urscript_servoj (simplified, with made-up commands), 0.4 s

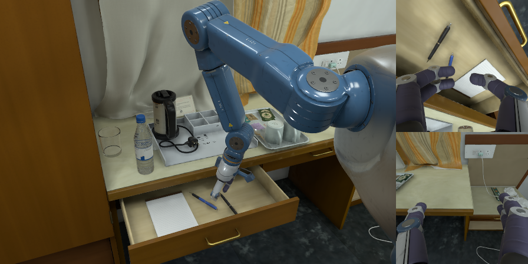R joints 130 68 102 100 -33 -95, 598 -424 837, 89 28 -36, 31 -95 4, 126, tips 0 -75 146, 12 74 147, -12 74 147. L joints 115 33 129 34 36 -96, 346 354 677, 11 21 -97, -84 54 2, 23, tips 0 21 129, 12 -19 130, -12 -19 130. Torso joints 666. Camera -439 485 1384, 86 -7 -51, -8 -100 0
right: servoj([2.2609, 1.1925, 1.7839, 1.7437, -0.5836, -1.6617])
right: rq_move(0)
right: set_thumb([0.000, -0.075, 0.146])
right: set_index([0.012, 0.074, 0.147])
right: set_middle([-0.012, 0.074, 0.147])
left: servoj([2.0011, 0.5773, 2.2527, 0.5997, 0.6327, -1.6702])
left: rq_move(208)
left: set_thumb([0.000, 0.021, 0.129])
left: set_index([0.012, -0.019, 0.130])
left: set_middle([-0.012, -0.019, 0.130])
set_torso([0.666])

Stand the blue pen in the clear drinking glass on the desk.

right: servoj([2.2589, 1.1912, 1.7841, 1.7442, -0.5856, -1.6611])
left: servoj([1.9772, 0.6139, 2.0423, 0.7570, 0.3795, -2.0952])
left: rq_move(209)
left: set_thumb([0.000, 0.020, 0.129])
left: set_index([0.012, -0.020, 0.131])
left: set_middle([-0.012, -0.020, 0.130])
